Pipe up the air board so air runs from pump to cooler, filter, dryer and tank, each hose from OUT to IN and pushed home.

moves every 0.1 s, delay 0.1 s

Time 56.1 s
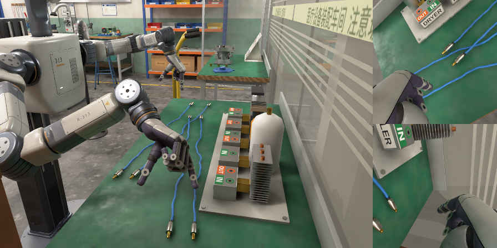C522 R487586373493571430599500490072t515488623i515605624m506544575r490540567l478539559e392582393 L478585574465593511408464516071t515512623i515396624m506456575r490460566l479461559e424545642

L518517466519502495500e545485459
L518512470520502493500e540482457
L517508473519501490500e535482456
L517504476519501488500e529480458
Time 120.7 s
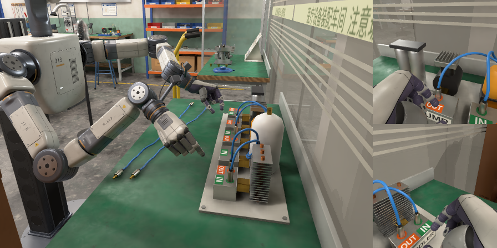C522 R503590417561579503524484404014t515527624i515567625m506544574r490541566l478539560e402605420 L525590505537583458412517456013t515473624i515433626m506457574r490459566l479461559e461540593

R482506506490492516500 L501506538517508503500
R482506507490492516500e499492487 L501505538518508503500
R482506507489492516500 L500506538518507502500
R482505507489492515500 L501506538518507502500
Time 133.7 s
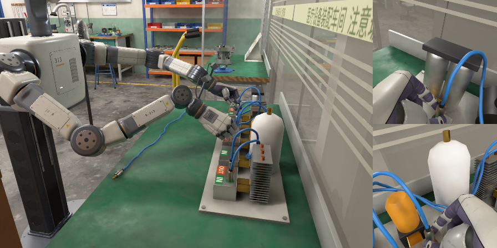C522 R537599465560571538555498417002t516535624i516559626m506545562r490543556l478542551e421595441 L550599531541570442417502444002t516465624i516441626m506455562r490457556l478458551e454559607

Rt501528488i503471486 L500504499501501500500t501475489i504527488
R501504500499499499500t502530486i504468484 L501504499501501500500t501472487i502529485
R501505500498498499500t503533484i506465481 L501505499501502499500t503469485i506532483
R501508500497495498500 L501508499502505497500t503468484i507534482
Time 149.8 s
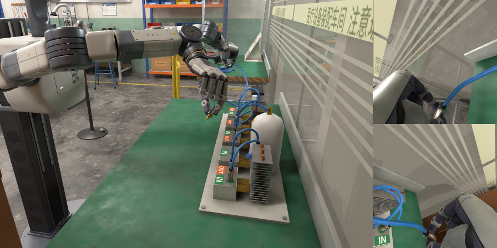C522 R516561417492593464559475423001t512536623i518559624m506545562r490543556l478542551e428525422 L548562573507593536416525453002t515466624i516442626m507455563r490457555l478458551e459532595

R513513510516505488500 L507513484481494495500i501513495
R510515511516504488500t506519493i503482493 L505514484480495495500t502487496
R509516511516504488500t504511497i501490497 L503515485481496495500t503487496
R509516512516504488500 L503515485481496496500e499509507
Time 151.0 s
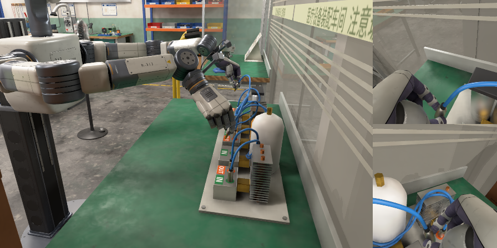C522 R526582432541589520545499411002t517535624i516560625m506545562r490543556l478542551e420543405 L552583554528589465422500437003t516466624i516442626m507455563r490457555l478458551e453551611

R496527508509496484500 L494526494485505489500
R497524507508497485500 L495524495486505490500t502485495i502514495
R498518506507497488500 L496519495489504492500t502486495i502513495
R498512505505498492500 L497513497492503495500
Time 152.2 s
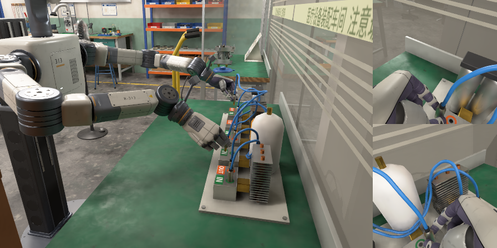C522 R525594437561571536551501414002t516535624i516560625m506545562r490543556l478542551e412555398 L549595550539571441416500445002t516466624i516441626m507455563r490457555l478458551e446562620

hold
hold
L500500500
hold
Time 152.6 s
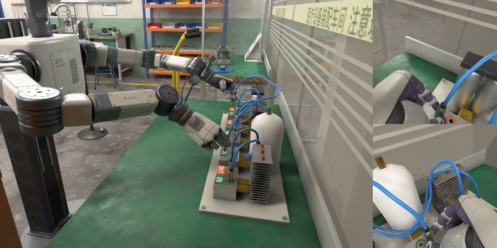C522 R525594437561571536551501414002t516535624i516560625m506545562r490543556l478542551e412555398 L549595550539571441417500445002t516466624i516441626m507455563r490457555l478458551e446562620

hold
hold
hold
hold
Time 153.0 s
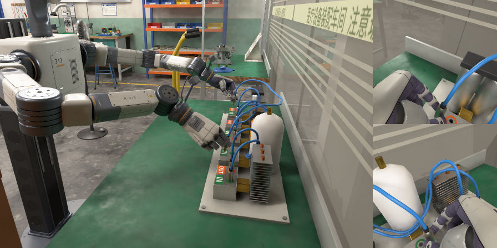C522 R525594437561571536551501414002t516535624i516560625m506545562r490543556l478542551e412555398 L549595550539571441417500445002t516466624i516441626m507455563r490457555l478458551e446562620

Rt500511496
hold
hold
hold
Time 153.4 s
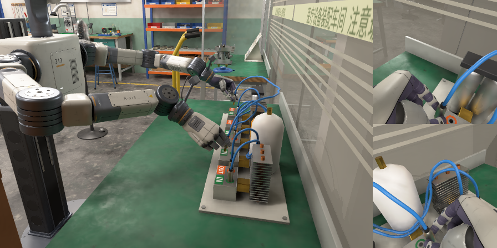C522 R525594437561571536551501414002t516535624i516560625m506545562r490543556l478542551e412555398 L549595550539571441417500445002t516466624i516441626m507455563r490457555l478458551e446562620

hold
hold
hold
Lt501487496
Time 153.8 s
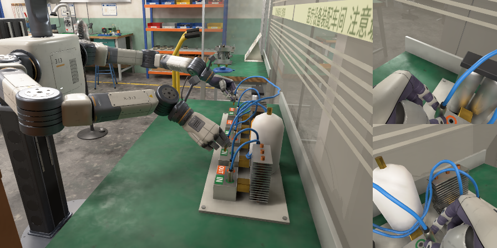C522 R525594437561571536551501414002t515535624i516560625m506545562r490543556l478542551e412555398 L549595550539571441417500445002t516466624i516441626m507455563r490457555l478458551e446562620

hold
hold
hold
hold
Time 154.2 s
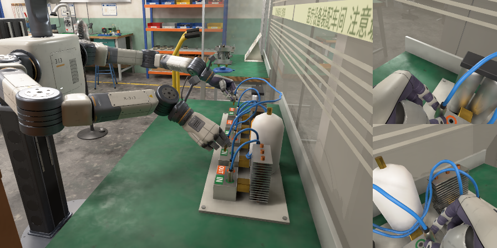C522 R525594437561571536551501414002t515535624i516560625m506545562r490543556l478542551e412555398 L549595550539571441417500445002t516466624i516442626m507455563r490457555l478458551e446562620

R503501501 L502501497
R508503503500500499500 L505502492
R513505507 L509504487
R516506508 L511505484
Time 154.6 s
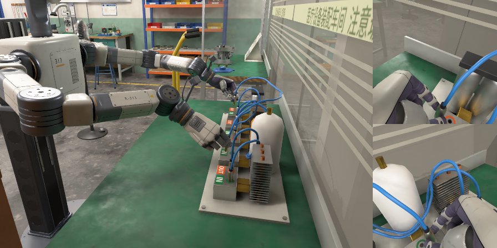C522 R527594437561571536551500414002t515535623i516560625m506545562r490543556l478542551e413555399 L550595549539571441416500445002t516466624i516442626m507455563r490457555l478458551e447562618

R515505507e514500514 L510505486
R511505505 L507505489
R506505503 L503506495
R502506501 L500506498
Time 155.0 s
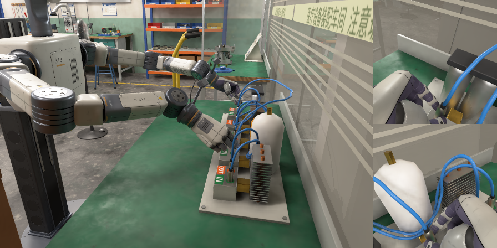C522 R533597440561570536551500414002t515535623i516560625m506545562r490543556l478542551e418556404 L554597543538571441416499445002t516466624i516442626m507455563r490457555l478458551e451564612

R500505501 L500505501
R500504500 L500504500
hold
L500502500
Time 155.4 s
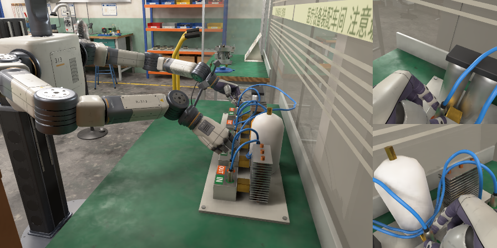C522 R533599440561570536551500414002t516535623i516560625m506545562r490543556l478542551e418557405 L554599543539571441416500445002t516466624i516442625m507455563r490457555l478458551e451564612

Rt499510497i502488496
hold
Rt499512496i502487495 Lt500483494i502516494
Rt499515495i502484494 Lt500481493i503519493
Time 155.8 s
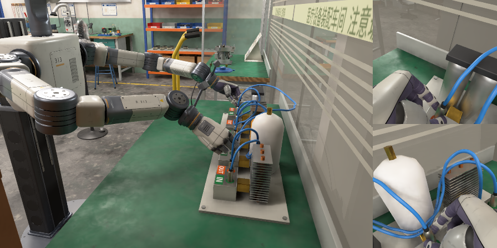C522 R533599440561570536551500414003t516535624i516559625m506545562r490543556l478542551e418557405 L554599543539571441417500445002t516466624i516442625m507455563r490457555l478458551e450564612

Rt500518493i503482492 Lt501478491i504521491
Rt500521492i504479491 Lt501475490i504524489
Rt501524490i505477489 Lt501477491i503523490
Rt501523491i504478490 Lt501476490i500524489
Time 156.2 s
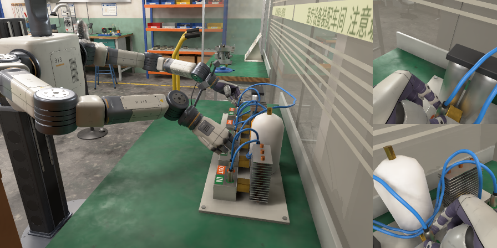C522 R533599440561570536551500414002t516535624i517559624m506545562r490543556l478542551e418557405 L553599543538571441416499445002t516465624i520442626m507455563r490457555l478458551e450564612

R501501500i504477490 Lt503473488i503527487
Rt501526489i505475488 Lt503472488i505528487
hold
hold
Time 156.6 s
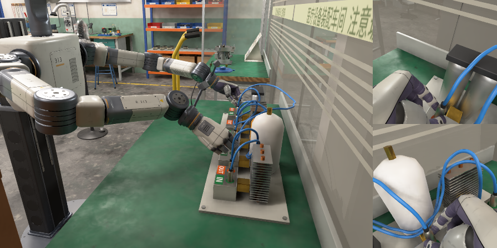C522 R533599440561570536551500414002t516535624i516559624m506545562r490543556l478542551e418557405 L554599543539571441416500445001t516465624i516442626m507455563r490457555l478458551e450564612

hold
hold
R499502500499500500500 L500502500501500499500
R498503501498500499500t502529486i506471485 L499503500501500498500t504468484i505531483
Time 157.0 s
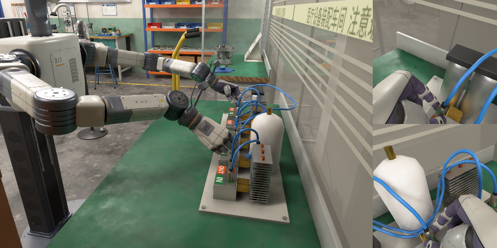C522 R533599440561570536551500414001t516536624i516559624m506545562r490543556l478542551e418557405 L553599543539571441416500445001t516465624i517442626m507455563r490457555l478458551e450564612

R498504501497500499500t502530485i506470484 L499504500502500498500t504467484i505532483
R498504501498500499500 L499505500502500498500i506532482
hold
R500504500
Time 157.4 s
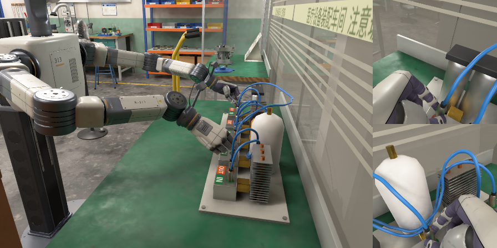C522 R532599440563570534550497414001t516536623i516559624m506545562r490543556l478542551e418558404 L553599543541571442417504445001t516465624i516442625m507455563r490457555l478458551e450565612

R500505500499499500500 L500505499
R500506500498498500500 L500506499501502499500
R500508500497495499500 L500508499502505497500
R501509500496493498500 L501510500503507496500
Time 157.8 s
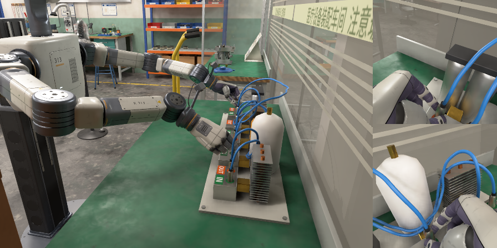C522 R532599441563570534553494415001t516536623i516559625m506545562r490543556l478542551e417558404 L553600543541570442415506447001t517465624i516442625m507455563r490457555l478458551e450566613

R501510499496493498500 L501511500503507497500
R501511499496495499500 L501512499502505498500
L501511499502503499500
hold
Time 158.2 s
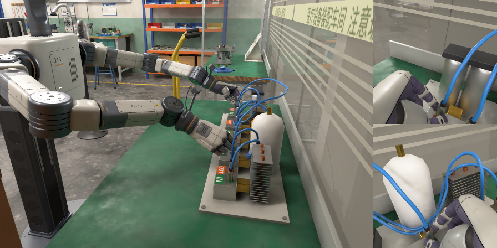C522 R531601440562570535559488420001t517536623i516559624m506545562r490543556l478542551e416559403 L553601544540570441412512454001t518465624i516442625m507455563r490457555l478458551e449566614

Lt500468484
L501507498500500501500
Rt500529486
hold
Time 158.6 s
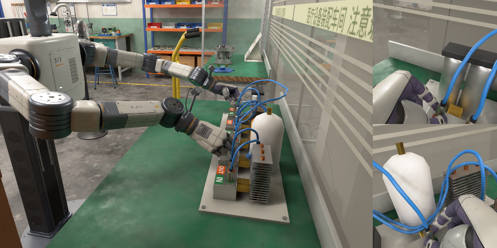C522 R531601440562570535559488420001t517536623i516559624m506545562r490543556l478542551e416559403 L553601543541570441412512454001t518465624i516442625m507455563r490457555l478458551e449566614

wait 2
R501505500 L501505499
R501503499500500500500t500522491i504476489 L501503500t499475489i505525488
R501501499t500508497i501491497 L501501500t499491497i501509497
R500498499t500499500i500501500 L500498500501499500500t500501500i500499500e501495501
R501495499500501501500t500498500i500502500 L501494500500498500500t500503500i499497500
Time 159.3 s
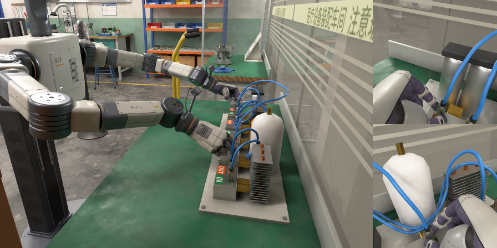C522 R531600440562570535559488420002t516535623i516559625m506545562r490543556l478542551e416559402 L553601543540570441412511454002t518465624i516441626m507455563r490457555l478458551e449566614

R501491499501502501500e503493501 L501491499499498501500t500503500i499497500
R501489500501503501500e504490502 L501489499499498501500i500498500
R501490501501503501500 L500489499499498502500
R501493501 L500492499499498501500t499501500i500499500m500501504r500502504l500501503
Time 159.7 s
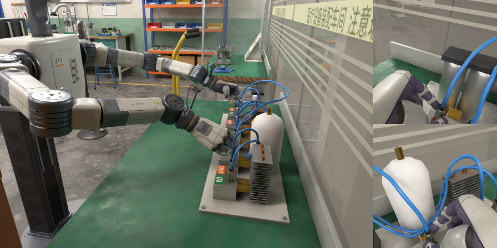C522 R532597440562570534556490418005t516533624i516561625m506545562r490543556l478542551e417556403 L553598543541570442413510451007t518468624i515438626m507455563r490457555l478458551e449564614

R502495500501501500500 L500495499500498501500
R501497500 L500498499t498501501m500501508r500502507l501502506
R500499500500501500500i500499500 Lr500500504l500501503
Lr500500502l500500503
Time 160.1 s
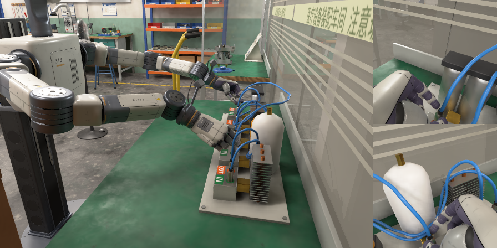C522 R532596440563570534555491417005t516533623i516561625m506545562r490543556l478542551e417556403 L553596543541571443414509449008t516470624i515437626m507457569r490459561l478460555e450563614

R500500500t500499500 Lt499500500m500500502r500500502l500500502
Rt500498500i500501500m500500502r500499502l500499501 Lm500500502
Rt499498501i499502501m500498507r500498506l501498505 Lr500500502
Rt499498501m500497507r500498504l500498504 Lm499500502r500500502l501500501
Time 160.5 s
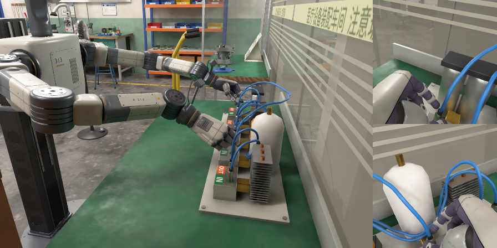C522 R532596440563570533555491417006t516532623i516561625m506545563r490543557l478541551e417556403 L553596543541571443414509449008t515470625i515437626m507457572r490459564l478460558e450563614

Rm500499507r500498507l501498506
Rm500501504
Rm500501504r500499505l501500504 L501500500r500501501l500501501
Rr500500502l500500502 L501499499
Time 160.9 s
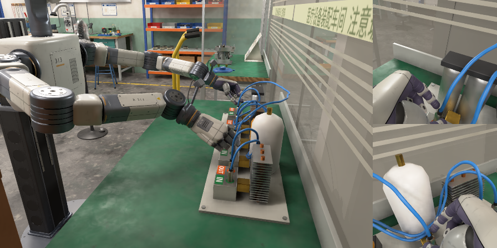C522 R532595440563570533555491417008t515530624i515563626m506544571r490540564l479539558e417556403 L553596543541571443414509449008t515470625i515437626m506457574r490459565l479460559e450563614

R501501500m500500502
L501499499
hold
hold
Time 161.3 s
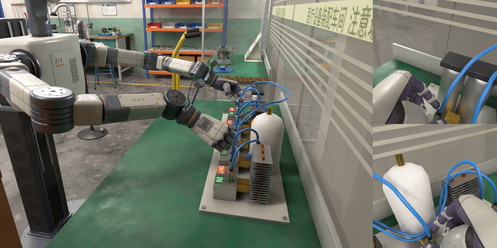C522 R532596440563570533555491417008t515530624i515563626m506544574r490540566l478539559e417556403 L554596543541571443414509449008t515470625i515437626m506457574r490460566l478461559e450563613

Rt500504500i501496500 Lt500496500i500504500
Rt500505500i501494500 Lt500494500i501506500
Rt500505500
Rt499500500i500494500 Lt500499500i501506500
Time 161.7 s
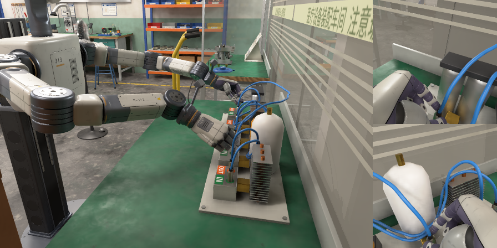C522 R532596440563570533555491417003t515533625i516559626m506544574r490540566l478539559e417556403 L554595543541571443414509449002t515466625i516442626m506457574r490460566l478461559e450563613

Rt500503499i500496499 Lt500498499i500503499
Rt501508497i501492497m500500499r500500499l501501499 Lt500493498i500506498m500500499r500500499l501500499
Rt501513496i502490496m500500497r500500497l501500497 Lm501500497r500500497l501500497
Rt501513496i502489496 Lt500492498i501505498
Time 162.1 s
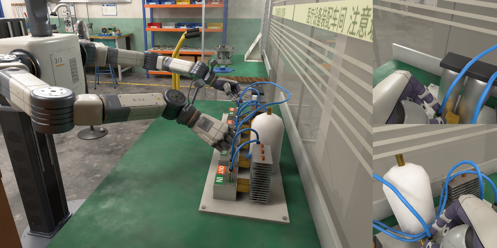C522 R532596440563570533555491417001t516534624i516557626m506544573r490540565l479539558e417556403 L554595543541571443414509449000t515465625i516443626m506457573r490460565l479461558e450563613

Rm500500497r500500497l501500497 Li501506498m500500497r500500497
R501503500t500510497m500500497r500500497l501500498 L501503500m500500497r500500497l500499498
R501506500t500507498i501493497m500500497l500500498 L501506499m500500497
R501509500m500500497r500501498l500501498 L501509499t500492498i501507498m500500497r500499498l500499498
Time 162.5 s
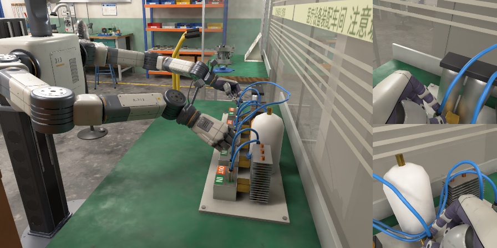C522 R532596440563570534555491417000t516535624i516557626m506544569r490540561l479539555e417556403 L554596543542571443414509449000t516465624i516443625m506457569r490460561l479460555e450563613

R502512500 L502512499t500491497i501508497m500500497r500499498l500499498
R502512500 L502512499500500501500t500490497i502510497m500500497r500499497l500499498
Li502511496m500500497l500499498
Lt499489496i502512496r500499498l500499498
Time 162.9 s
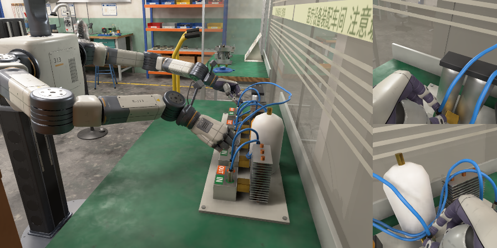C522 R532596440564569534555490417000t517535624i516557625m507544567r491541560l479540554e417557404 L554596542542570442414510449000t517464624i517443626m507456566r490459558l478459553e450564613

L502511500m500499498r500499498l500499498
hold
Lm500499498r500499499
hold
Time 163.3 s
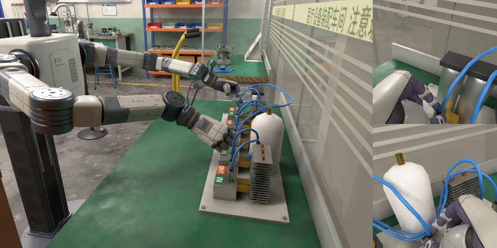C522 R532596440564569534555490417000t518535624i517557625m507544567r491541560l479540554e417557404 L554596542542570442414510449000t517464624i517443626m507455563r490458557l478458551e450564613

hold
R502509500
R502507500t498505499i500494499
R501504500t499502500i500498500
R501502500t500499500i500501500
